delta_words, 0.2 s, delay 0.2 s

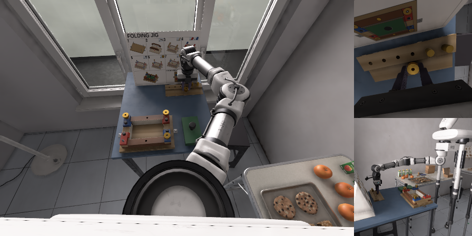R 57 594 648, 0 100 0, 100 0 9, 29. Base. Head 1 55. Camera 626, 0 82 58, 100 0 0

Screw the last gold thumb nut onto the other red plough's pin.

R left 6 up 77 near 9 ccw 2 close 15 B500500500
